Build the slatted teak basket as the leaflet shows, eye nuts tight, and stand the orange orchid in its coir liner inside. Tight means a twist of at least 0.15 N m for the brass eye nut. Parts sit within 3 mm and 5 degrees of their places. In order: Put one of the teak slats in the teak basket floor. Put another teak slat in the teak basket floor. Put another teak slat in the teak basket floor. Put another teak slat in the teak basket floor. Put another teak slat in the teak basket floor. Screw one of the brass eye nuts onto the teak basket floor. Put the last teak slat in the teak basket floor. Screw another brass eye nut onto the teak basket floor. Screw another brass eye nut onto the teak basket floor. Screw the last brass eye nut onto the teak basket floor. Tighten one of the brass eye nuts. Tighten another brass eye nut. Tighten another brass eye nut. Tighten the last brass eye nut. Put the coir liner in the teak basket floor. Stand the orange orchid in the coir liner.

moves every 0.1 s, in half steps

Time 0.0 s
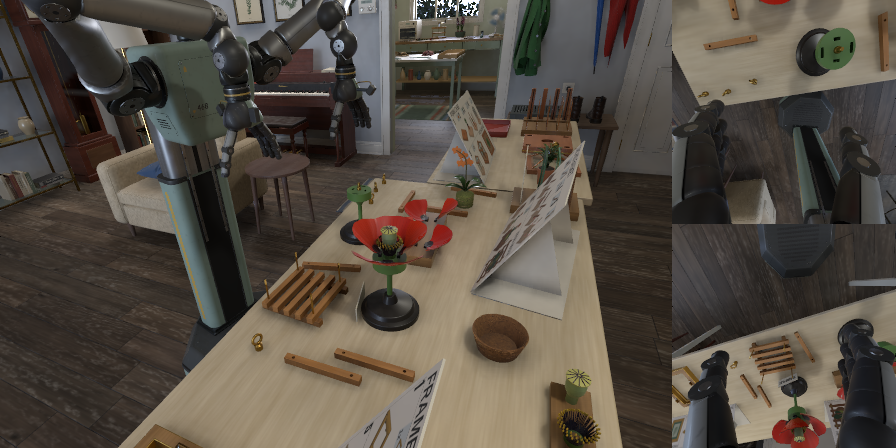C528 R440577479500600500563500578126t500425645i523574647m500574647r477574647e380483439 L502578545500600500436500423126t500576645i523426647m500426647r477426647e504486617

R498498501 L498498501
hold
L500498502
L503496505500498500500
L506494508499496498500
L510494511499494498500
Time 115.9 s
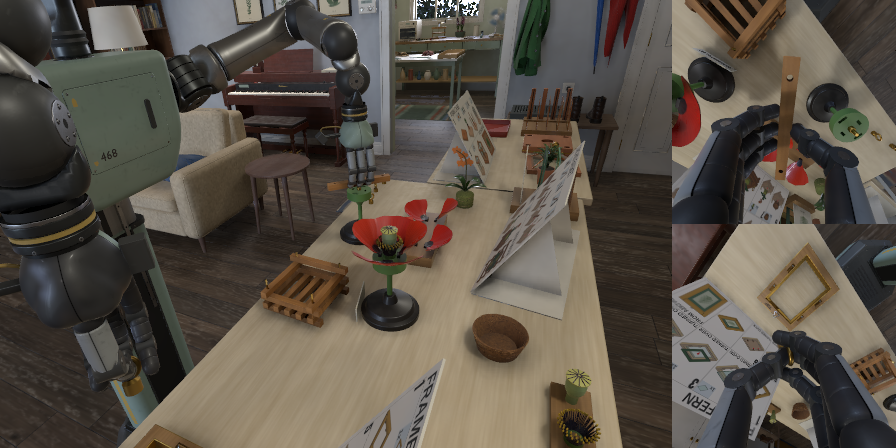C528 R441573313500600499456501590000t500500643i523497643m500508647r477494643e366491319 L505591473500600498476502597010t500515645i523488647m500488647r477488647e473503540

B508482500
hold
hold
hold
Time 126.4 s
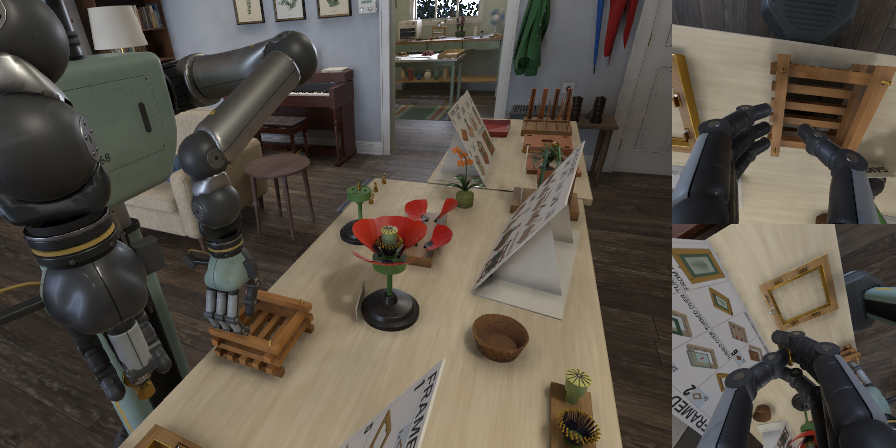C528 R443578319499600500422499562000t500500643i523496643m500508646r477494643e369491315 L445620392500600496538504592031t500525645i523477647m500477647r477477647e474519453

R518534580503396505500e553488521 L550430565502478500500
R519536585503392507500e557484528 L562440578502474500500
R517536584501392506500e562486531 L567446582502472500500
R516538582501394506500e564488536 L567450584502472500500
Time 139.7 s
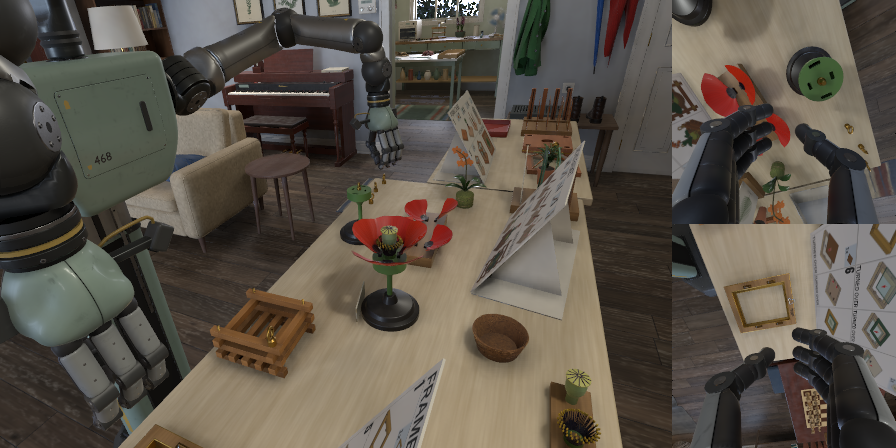C528 R441572310500600499586500448020t500480645i523518647m500518646r477518647e367491315 L524591507504600492446509584026t500522645i523479647m500479647r477479647e461507554

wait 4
R498500501 L500498502
hold
hold
hold
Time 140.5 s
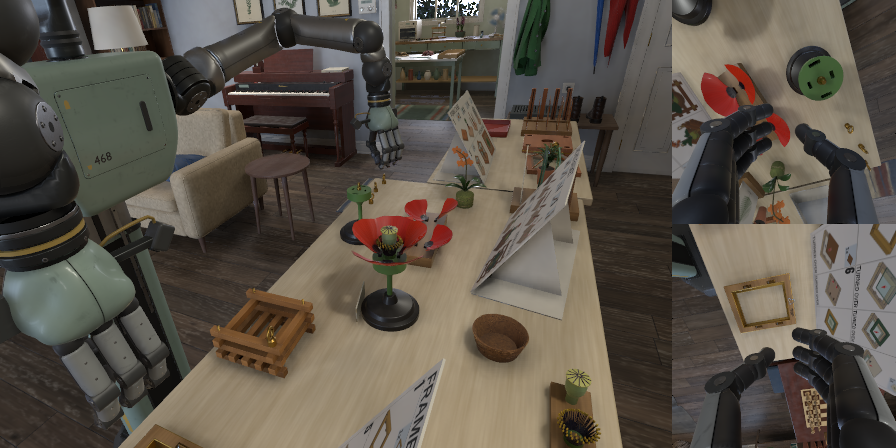C528 R441573310499600498586500448020t500480645i523518647m500518646r477518647e367490315 L524591507504600492447509584026t500522645i523479647m500479647r477479647e461507554

B497503500
B489511500
B478522500
B468531501
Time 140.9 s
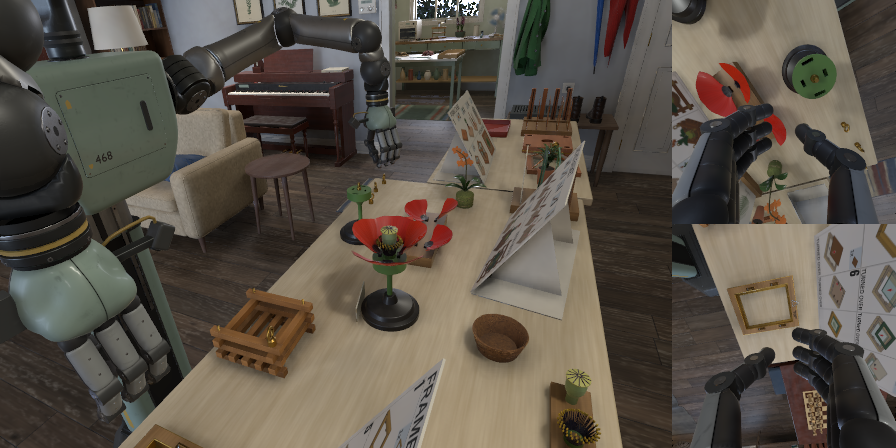C528 R439574314499600499586500448020t500480645i523518647m500518646r477518647e365491321 L522591511504600493447508584026t500522645i523479647m500479647r477479647e459507560

B463536501
B464535501
L500498498 B470530501
B480521500
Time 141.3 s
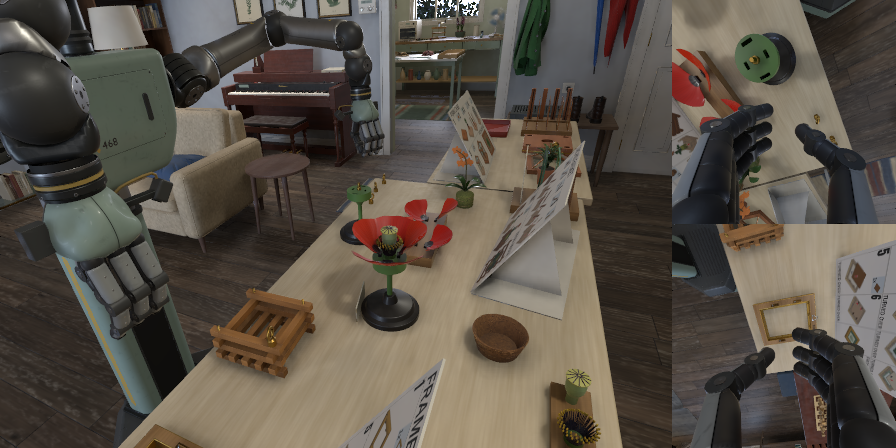C528 R431571338500600498586499449020t500480645i523518647m500518646r477518647e358490341 L513591535505600492446510584026t500522645i523479647m500479647r477479647e451507580

B492508500
hold
hold
hold
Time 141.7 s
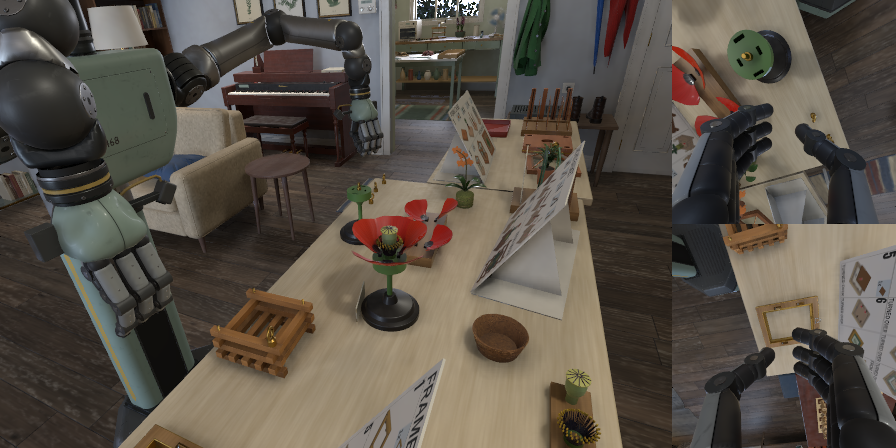C528 R431573338499600499586500449020t500480645i523518647m500518646r477518647e357491344 L513591535504600493446508584026t500522645i523479647m500479647r477479647e451507582

hold
hold
hold
hold
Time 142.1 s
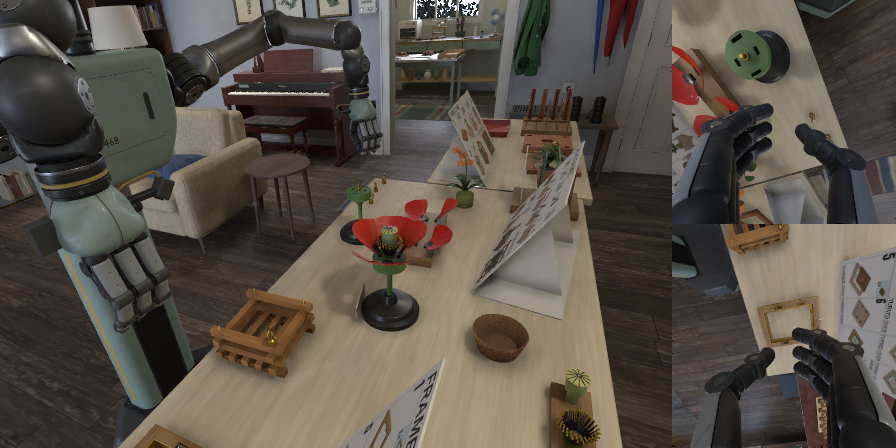C528 R431572340500600498586499449020t500480645i523518647m500518646r477518647e357490344 L512591537504600492446509584026t500522645i523479647m500479647r477479647e450507583

hold
hold
L498508510498502500500
L500524525e499530514
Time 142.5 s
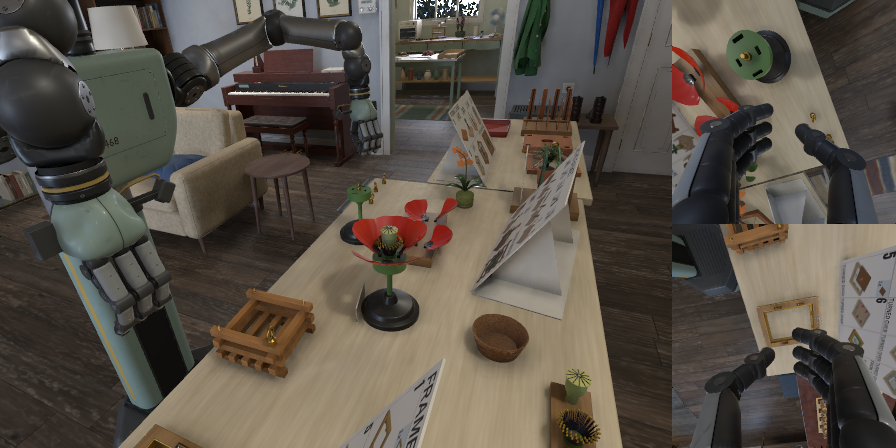C528 R431573339499600499586500449020t500480645i523518647m500518646r477518647e357490344 L513592536504600492447509584026t500522645i523479647m500479647r477479647e450508583

L505548547497506497500e494554525
L512568562493508494500e486568534
L515582574491510494500e482568533
L514588579491510494500e481566528
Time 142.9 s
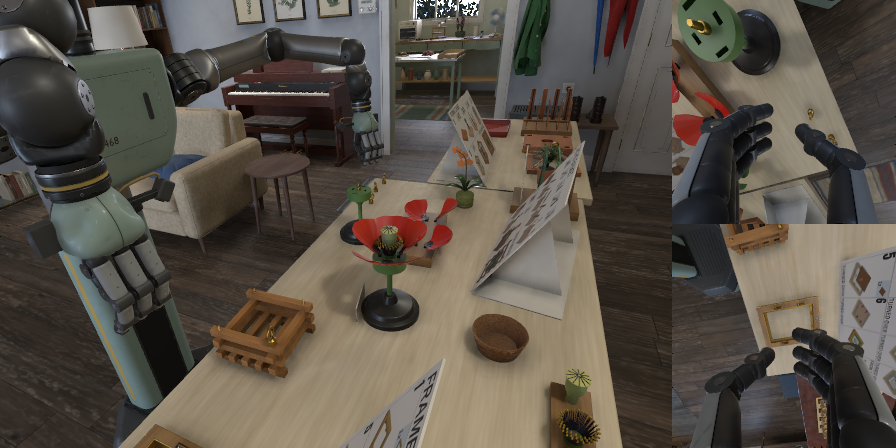C528 R431572339500600498586500449020t500480645i523518647m500518646r477518647e357490344 L516605548506599487452514586026t500522645i523479647m500479647r477479647e447521590

L513590577493510494500e485556521
L511588568493508494500e491540510
L507578547495506497500e504528501
L503568530497504497500e509522498
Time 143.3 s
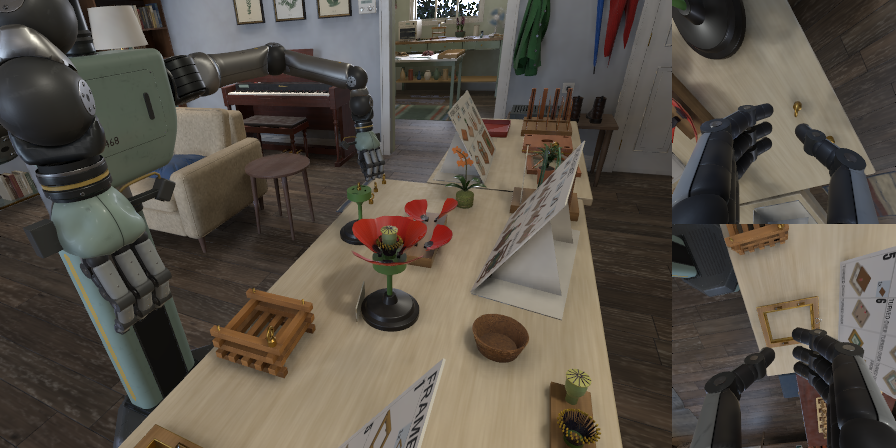C528 R431572339500600498586500449020t500480645i523518647m500518646r477518647e357491344 L519625563508598482457520588026t500522645i523479647m500479647r477479647e445531593

L500548510
L497528503
L496510499
L496502499
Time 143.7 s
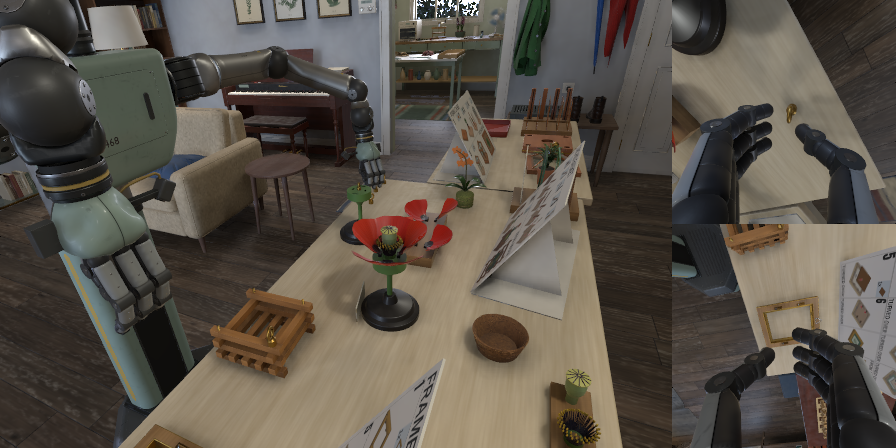C528 R431573339499600498586500449020t500480645i523518647m500518646r477518647e357491344 L519633564509598481458521588026t500522645i523479647m500479647r477479647e445533592

hold
hold
hold
L498504500
L498512500
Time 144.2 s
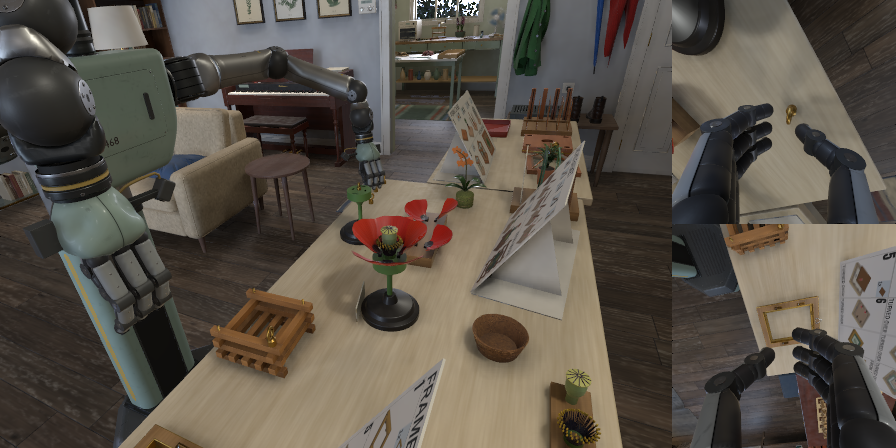C528 R431573339500600498586500449020t500480645i523518647m500518646r477518647e357491344 L519634565509598481458521588026t500522645i523479647m500479647r477479647e445533592

L496524499500498500500
L496534499500496500500
L496536499
L496528499500498498500t500498500i500502500m500502500r500502500
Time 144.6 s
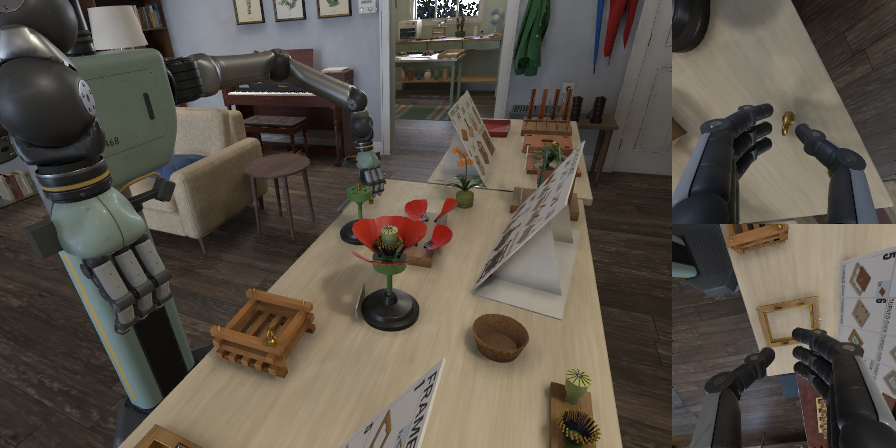C528 R431573339499600498586500449020t500480645i523518647m500518646r477518647e357491344 L519641564509598481457521588026t500522645i523479647m500479647r477479647e447534591

L496520499t500495500i500505500m500505500r500505500
L498512500
Lt500495500i500505500m500505500r500505500
Lt500495500i500505500m500505500r500505500
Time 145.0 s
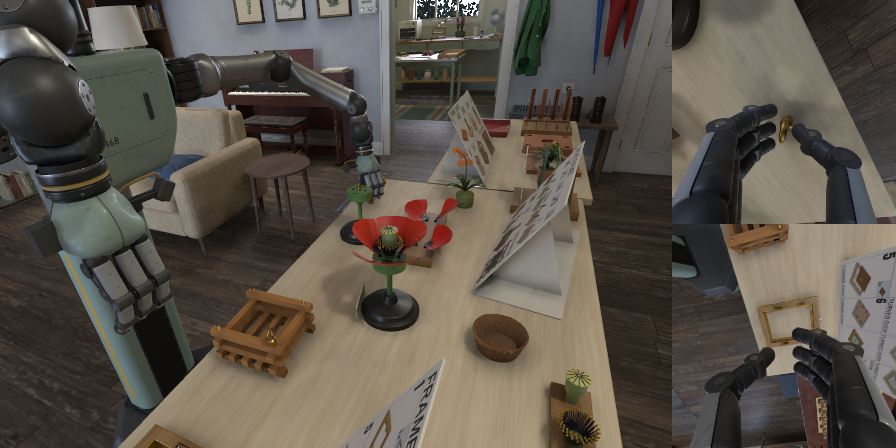C528 R431573339500600498586500449020t500480645i523518647m500518646r477518647e357491344 L519644564510598481456521587016t500518645i523484647m500484647r477484647e448535590

Lt500495500i500505500m500505500r500505500
Lt500495500i500505500m500505500r500505500
Lt500495500i500505500m500505500r500505500
Lt500495500i500505500m500505500r500505500
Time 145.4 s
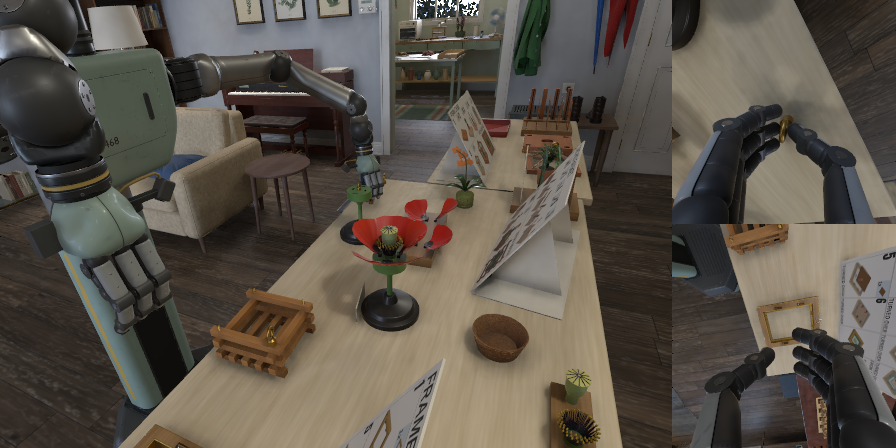C528 R431573339500600498586500449020t500480645i523518647m500518646r477518647e357491344 L519644564510598481456521587007t500513645i523489647m500488647r477489647e448535590

Lt500495500i500505500m500505500r500505500
Lt500495500i500505500m500505500r500505500
Lt500498500i500501500m500501500r500501500
Lt500494497i500504498m500504498r500504498
hold
Li500503499m500504499r500503499
